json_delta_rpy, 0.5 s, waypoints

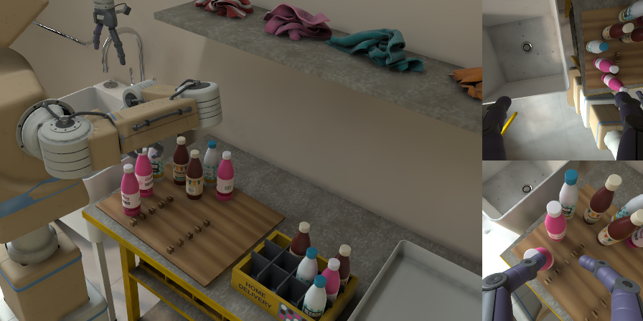R 373 1 244, 35 38 -86, 75 -67 0, 40, tips 0 -29 146, 0 28 147. L 454 281 454, 0 0 -100, 0 -100 0, 126, tips 0 75 146, 0 -74 147. Base. Camera -275 -959 1051, 61 54 -58, 70 -71 7

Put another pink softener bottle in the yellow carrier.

{"right": {"position": {"x": -34.6, "y": 40.1, "z": -18.1}, "rotation": {"roll": 0.3, "pitch": -0.2, "yaw": 5.1}, "thumb": {"thumb_x": 0.0, "thumb_y": -0.4, "thumb_z": 0.0}, "index": {"index_x": 0.0, "index_y": 0.1, "index_z": -0.1}}, "left": {"position": {"x": 0.1, "y": 0.5, "z": -0.3}, "rotation": {"roll": -0.1, "pitch": 0.0, "yaw": 0.0}}}
